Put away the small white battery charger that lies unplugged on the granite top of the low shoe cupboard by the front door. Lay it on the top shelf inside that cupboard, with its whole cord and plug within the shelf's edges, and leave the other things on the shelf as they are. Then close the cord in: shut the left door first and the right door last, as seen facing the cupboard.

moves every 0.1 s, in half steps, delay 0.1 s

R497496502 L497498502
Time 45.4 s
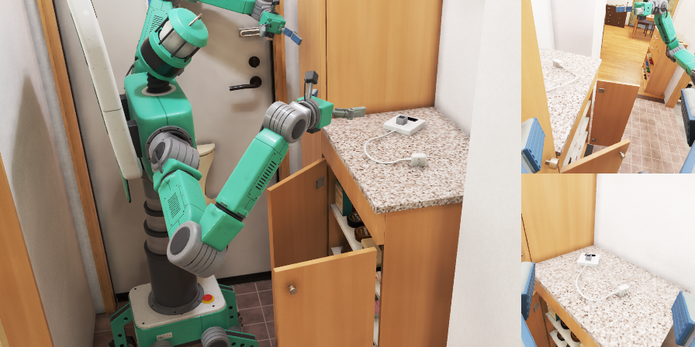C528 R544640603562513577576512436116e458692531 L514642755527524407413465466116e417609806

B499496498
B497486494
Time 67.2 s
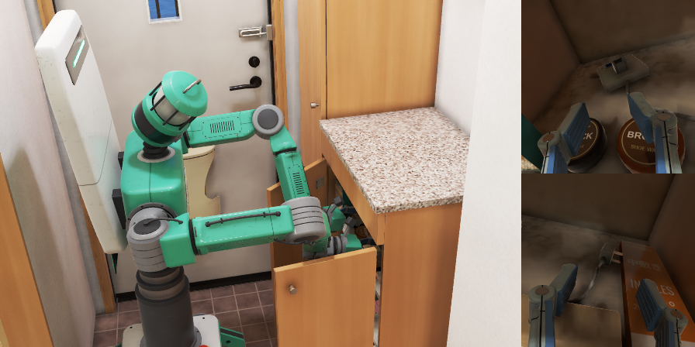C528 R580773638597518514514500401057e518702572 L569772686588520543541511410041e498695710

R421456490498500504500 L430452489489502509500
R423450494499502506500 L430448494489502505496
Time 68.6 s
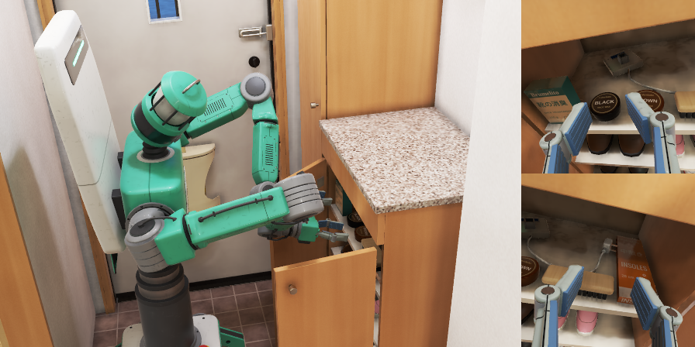C528 R550755636596526512513500401049e515685568 L542755684589531535536501407037e491675722

hold
L498498501
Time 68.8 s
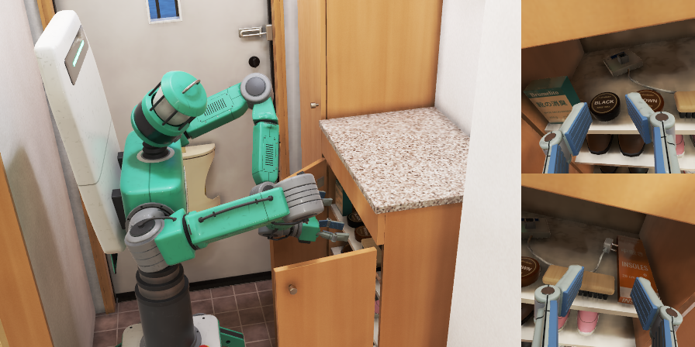C528 R550755637596527512513500401050e516685568 L542755684589531535536501407037e491675722

hold
R497496495500500500491 L498494501499500503492
R496482474499496506500 L490476506496502509500e480468522
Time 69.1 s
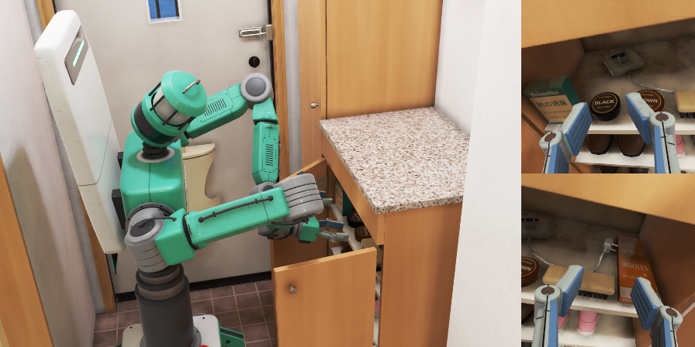C528 R550755637596527512513500401050e516685568 L542755685589531535536501407037e491675722

R493468450497492511479e492454434 L479454515493506519483
R487456430498488515500e483438405 L470440523490510525500
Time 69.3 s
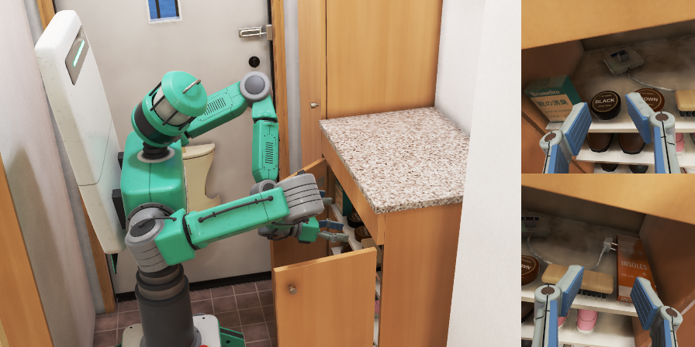C528 R550755636595527512513500401050e515683566 L542754685588533534536502407037e489672724

R486452421496486517476e473436385 L462438530488512531473
R488452416496486519500e461438373 L457440536490514532500
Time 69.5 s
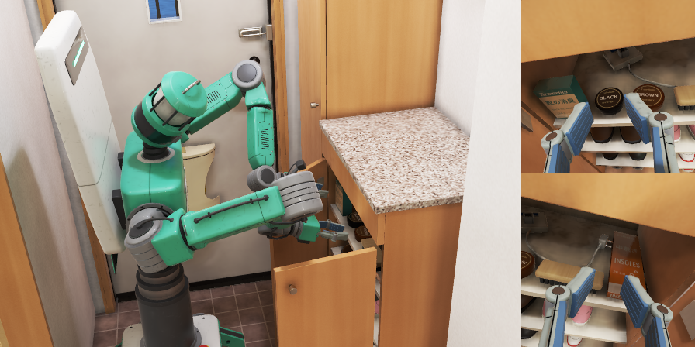C528 R549750627593534517518500402029e513676556 L539747688585543529532501405026e483664732

R485452415496486519484e448442370 L452446540490516532490
R483456416496486519500 L448456544490518530500
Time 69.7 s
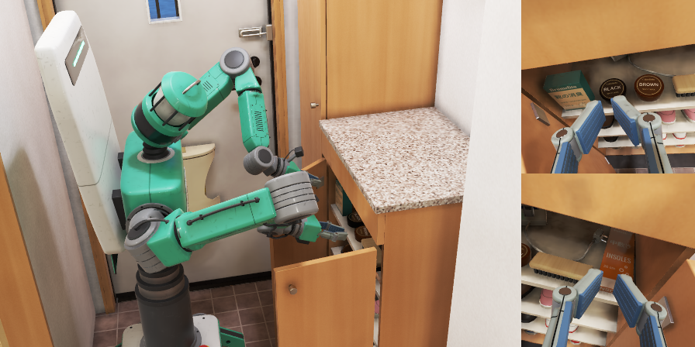C528 R548745618589540521523500403015e509669542 L534741692581554523527501404010e473657742

R483460419493484519500 L444466547493520530500
R483466423493484519500 L441480546495522529500
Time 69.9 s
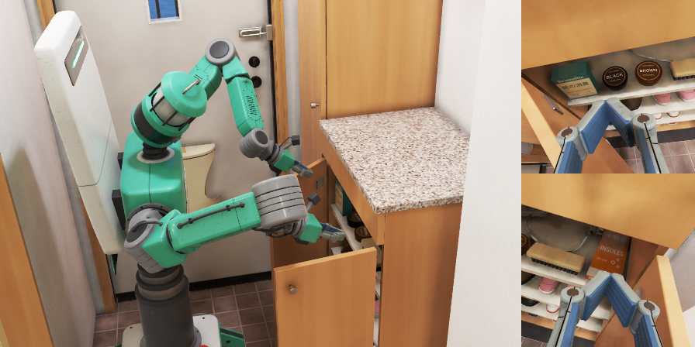C528 R546740609585547525529500404000e502664528 L529736697575564516520500402000e461653753

R483474431493486519500 L442494543496522528500
R481484439493488519500 L444512539499524524500
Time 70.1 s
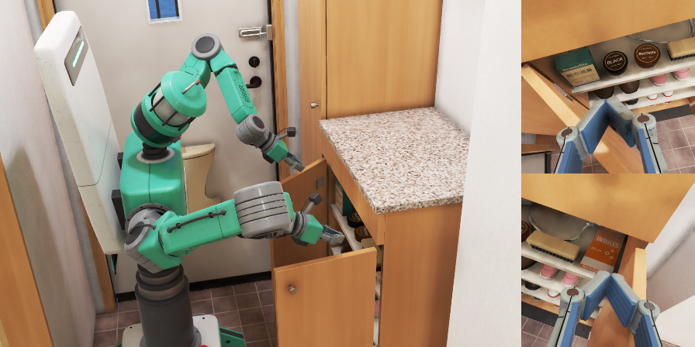C528 R544737600579553529535500406000e493660515 L522734702569572508511500401000e449652762

R481492446492488517500 L448528534500528523500
R480498453492488514500 L457544522502528522500
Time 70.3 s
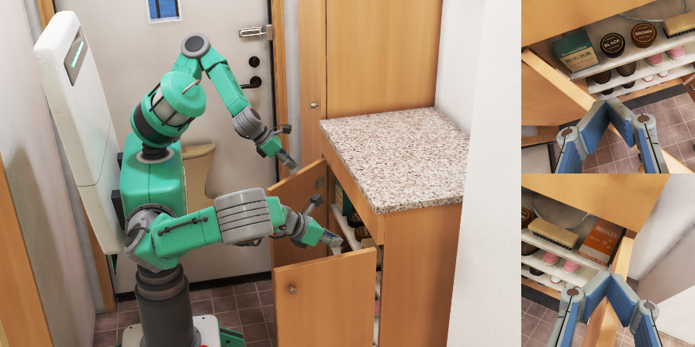C528 R542735594574559532539500408000e485658507 L516735706562578501502500400000e440654768

R483502461492488514500 L469556510503528520500
R486506471493492511500 L483562496502526515500
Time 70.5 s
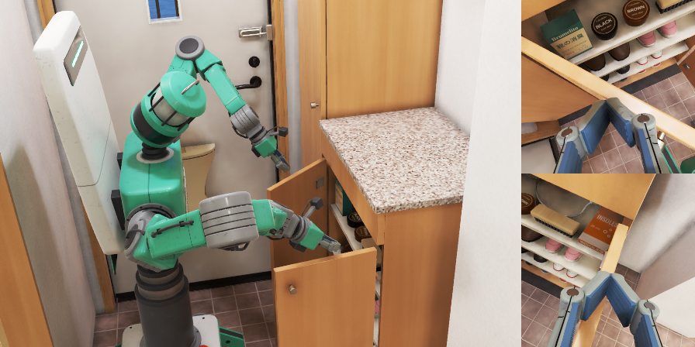C528 R539735589569564534544500410000e478656501 L511740709555583495491500400000e436657773

R487506480495494508500 L500558486502522511500
R489506486497494507500 L523536472501518502500
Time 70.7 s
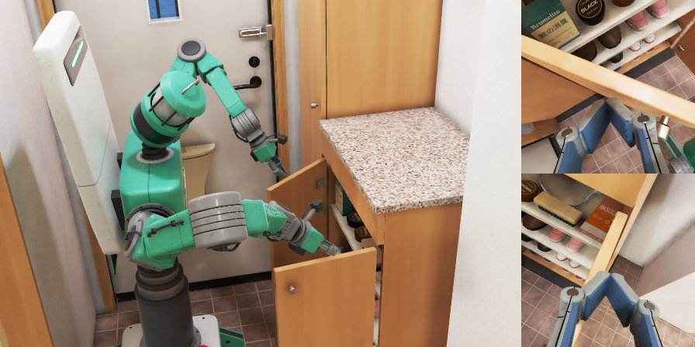C528 R538736585565568534547500412000e475655500 L509747709550586490481500402000e437660774

R492504486496496505500 L544514461499516494500
R494502490498498504500 L556502458496514490500
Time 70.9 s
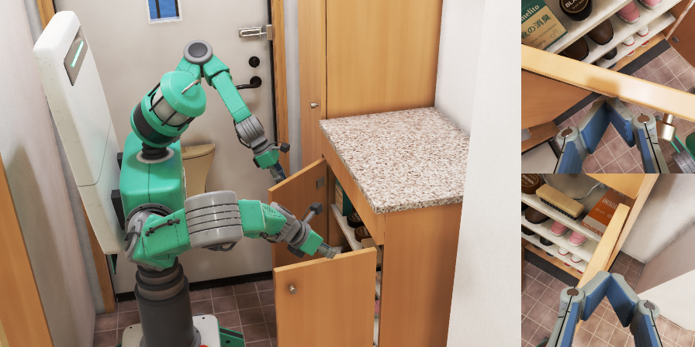C528 R537737584562570535549500413000e473654499 L512752706548587487474500403000e443661772

R494502494499498503500 L560498460497512488500
L562496464497510488500
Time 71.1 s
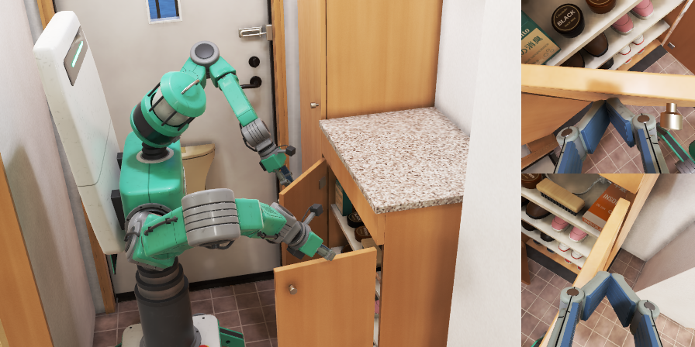C528 R536737583561571535550500414000e472653499 L518752701550585484469500405000e449661769

L563496468495510489500
R499498498 L560496475495510489500
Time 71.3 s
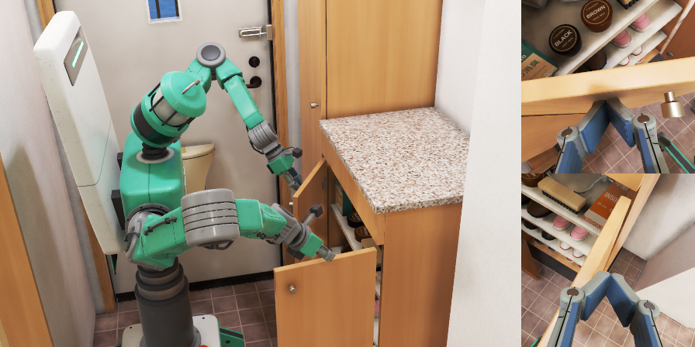C528 R536737582560571536551500414000e471653499 L525752697553583481465500406000e454662766

L555496478495508489500
L548494482496506490500
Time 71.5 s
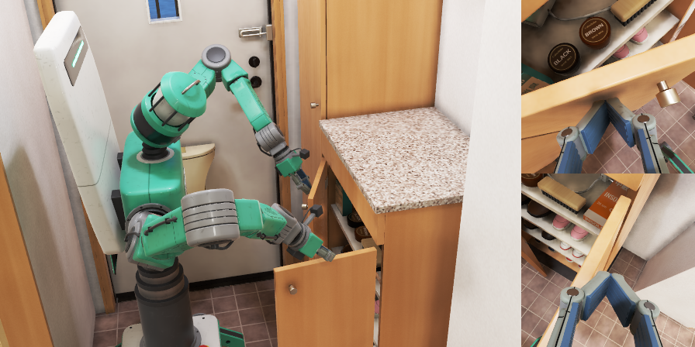C528 R536737582560571535551500414000e471653499 L531752694555581477462500408000e458663764

L541496486497506492500
L536496489497504492500
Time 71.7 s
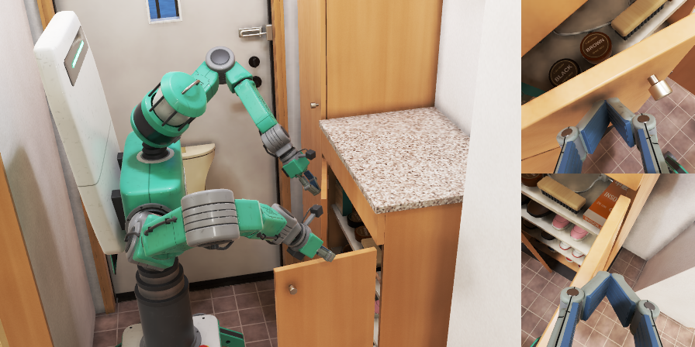C528 R536737582560571535551500414000e471653499 L537752692557578475460500409000e461665762

L531496493496504493500
L526496496497504495500
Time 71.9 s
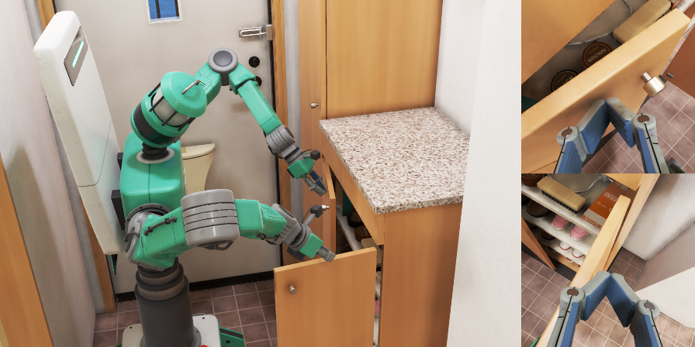C528 R536737582560571535551500414000e471653499 L541752691558577473458500409000e463666761

L521496496
L511498498501500497500
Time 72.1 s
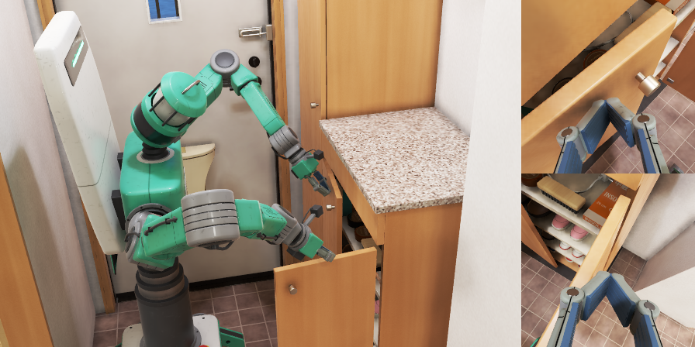C528 R536738582560571535551500414000e471653499 L544752690559575471457500410000e465667760

L502498499
hold
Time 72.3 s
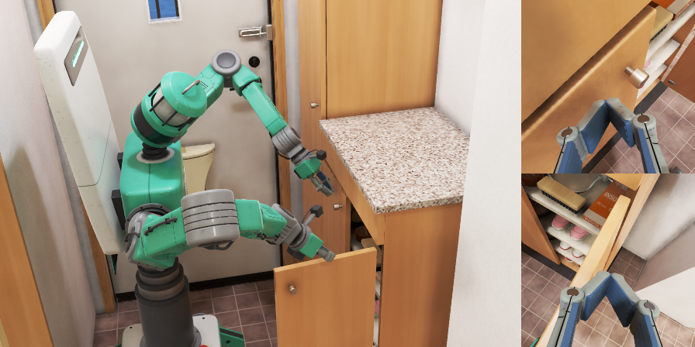C528 R536738582560571535551500414000e471653499 L546752690560575471456500410000e466667760

hold
hold
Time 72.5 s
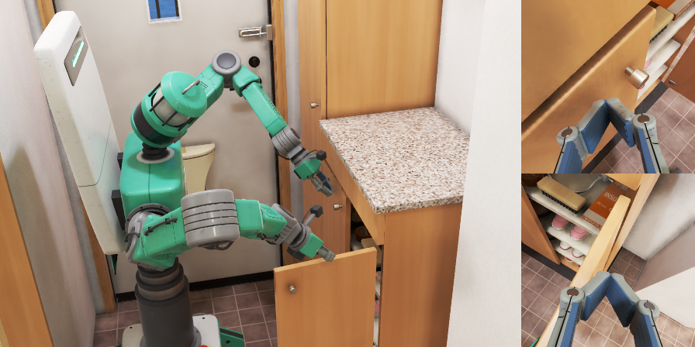C528 R536737582560571536551500414000e471653499 L546752690560575471456500410000e466667760

hold
L497496502
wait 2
L498498501
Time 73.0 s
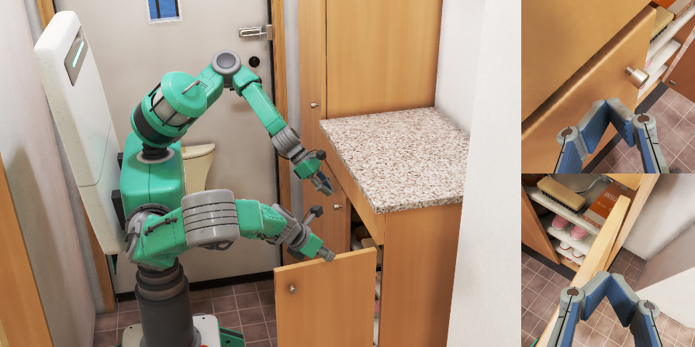C528 R536737582560571536551500414000e471653499 L546752690560575471456500410000e465667760

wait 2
R486510492494494506500e498480515 L475492501
R473526486491488512500 L452488499500498500500
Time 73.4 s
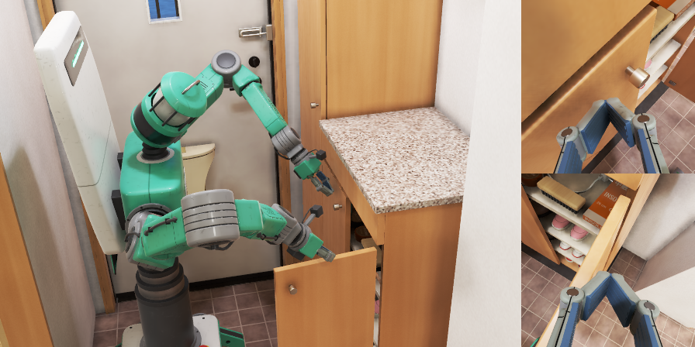C528 R536738582560572536551500414000e471653499 L546752690560575471456501410000e465667760

R465534489491486515500 L444482502498496501500
R464542492488486515500 L447482505499494503511
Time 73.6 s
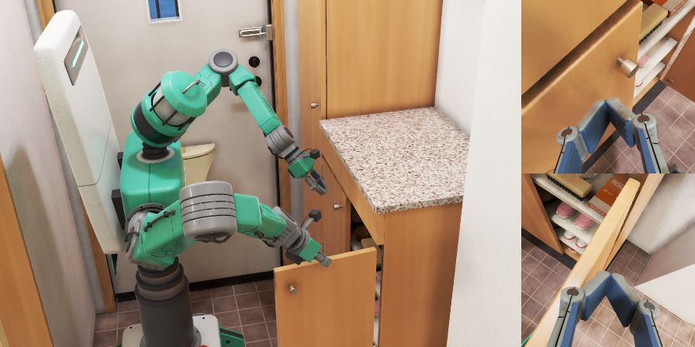C528 R532742580554576536555500417000e470650501 L540751690560575472457500410000e463667762

R467546504490488514500 L453480508502492503500
R470542516493490511500 L459482509502492503524
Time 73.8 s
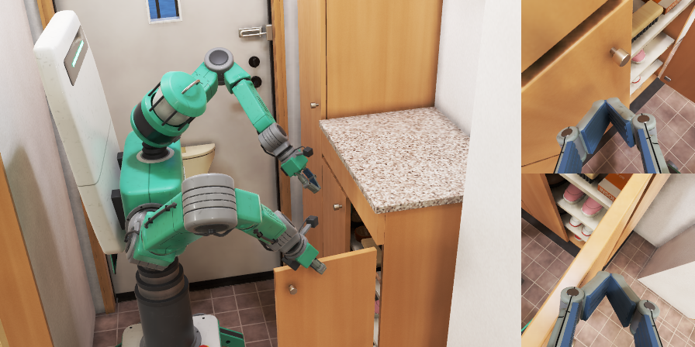C528 R529747580548580535560499420000e471648504 L534749691560575473460500408000e459666765

R479526539496492505500 L468482508501492502500
R492510559498494501500 L471482511499492503528
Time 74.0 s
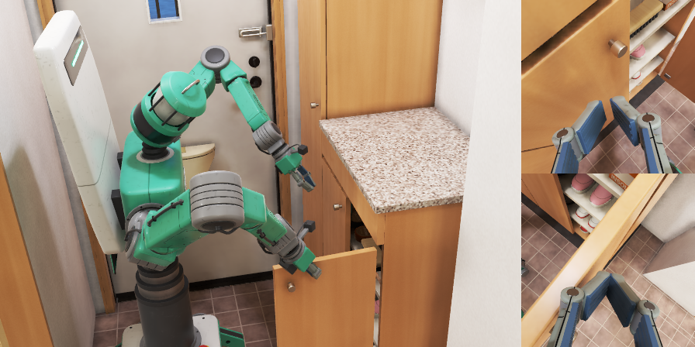C528 R526751582544583535562500422000e474648506 L530747692560576476463500407020e456665766

R501500570502498499500 L473480514500490504500
R503498573502498496500 L475480516500490504514
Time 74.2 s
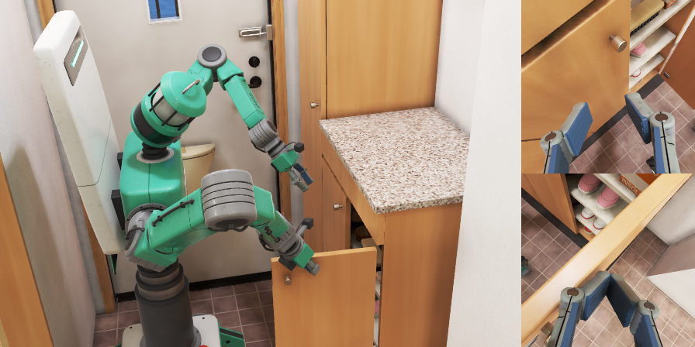C528 R526752589543583536564500423000e480649510 L527745693560577478466500406037e454664767

R508498573502498496500 L479482515502490503500
R512496573502498496500 L482482516502490503515
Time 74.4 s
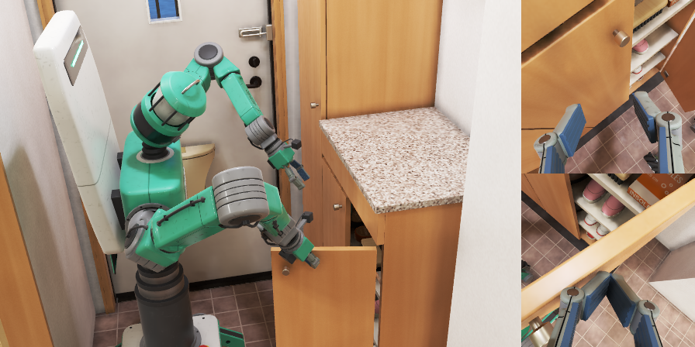C528 R526752595544582536564500423000e485651515 L525743694560577480468499405050e451662768

R518496571502498496500 L482482513500492504500
R520496570505498497500 L486484511500492504514
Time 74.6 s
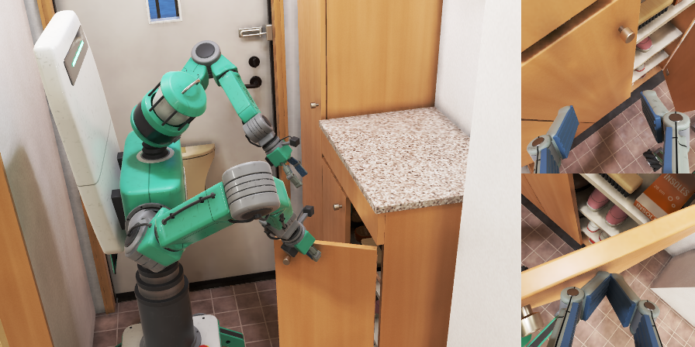C528 R528752605545581537565499424000e490651521 L523741696560578483473500404065e449661768

R522496566505498497500 L490486511501492502500
R525496562504498495500 L493488507501494502510
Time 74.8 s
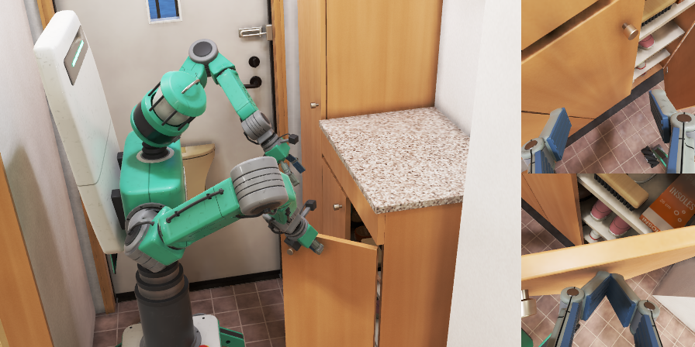C528 R531752613545580539565500424000e494653527 L522740698559579485476500403077e447659769

R528496560502498496500 L494490506
R530498556502498496500 L495492503500498500503
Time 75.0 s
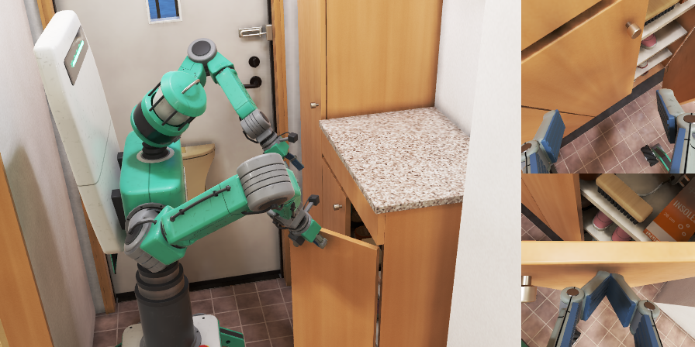C528 R533752618546579540565500424000e497654533 L522739698559580486477500403087e446659769

R532496551504498495500 L495494503500498500500
R530496545
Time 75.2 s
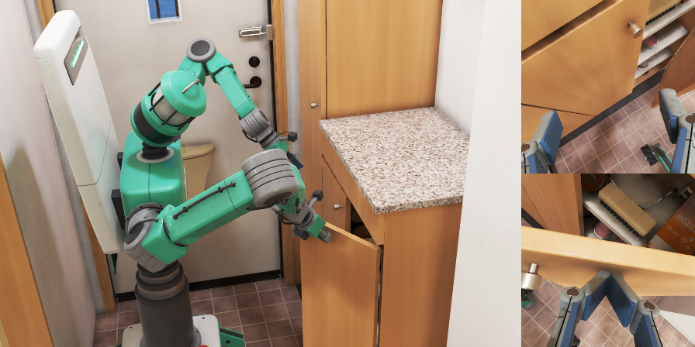C528 R538752626547578541566499425000e500654539 L521739699559580487478500402090e446658769

R529496539503500498500
R528496534503500498500
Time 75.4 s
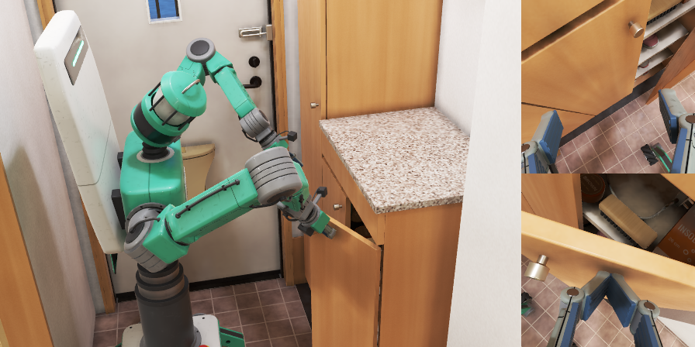C528 R542752630547578542566500425000e502655543 L521738699559580487479500402090e445658769

R528496530502500496500
R526496526502498496500
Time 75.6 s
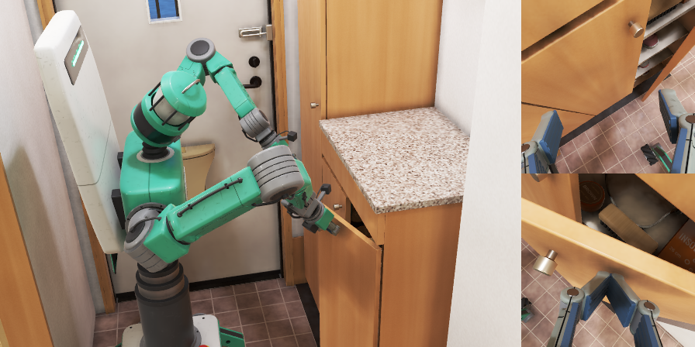C528 R545752634548577542566500425000e503656546 L521738699559580487479500402090e445658769

R521496522e506506525
R519496519503500498500e505504523
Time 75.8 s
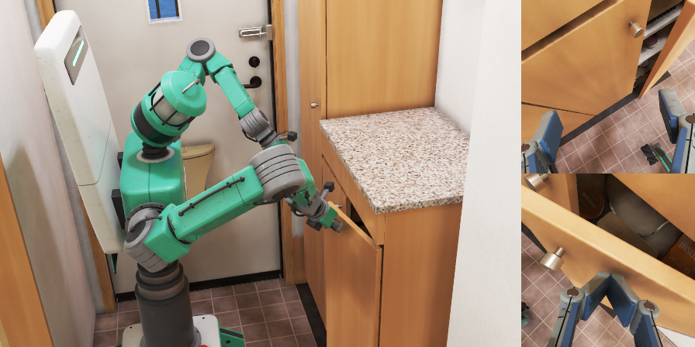C528 R548752637548576543567500426000e504657549 L521738699559580487479500402090e445658769

R519496516e505506520
R518498514e506508517
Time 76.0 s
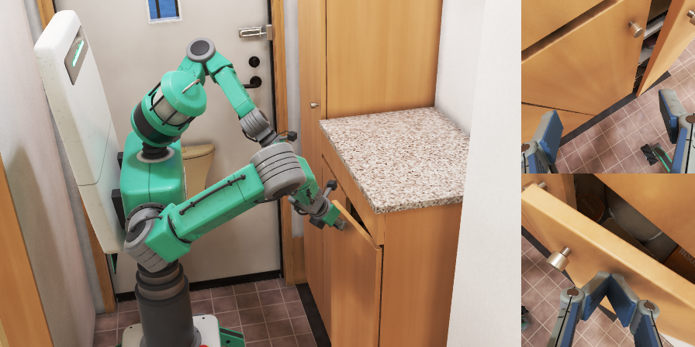C528 R550752639549575544567500425000e504657552 L521738699559580487479500402090e445658769

R518498514501500497500e506508517
R515496512e505508516
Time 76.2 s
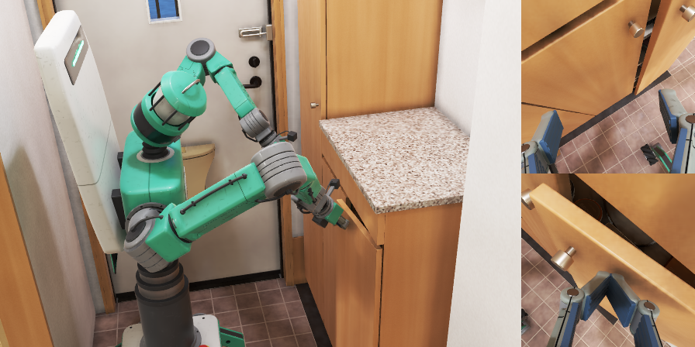C528 R552752641549575544567500425000e505658553 L521738699559580487479500402090e445658769

R509496506502500499500e503504508
Re500502504
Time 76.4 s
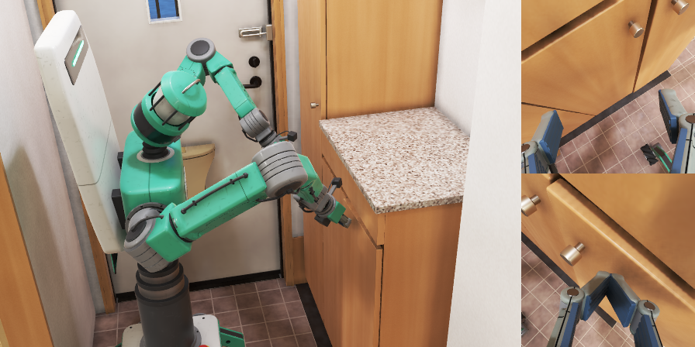C528 R554752643550575544567499425000e505659555 L521738699559580487479500402090e445658769

hold
hold
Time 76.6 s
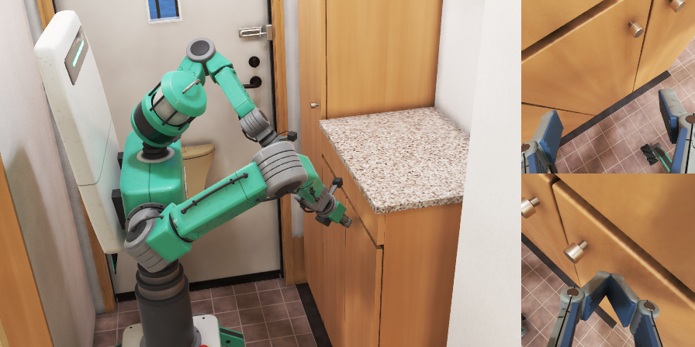C528 R554752643550574544567500426000e505659555 L521738699559580487479500402090e445658769

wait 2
L500496496
R498498497
hold
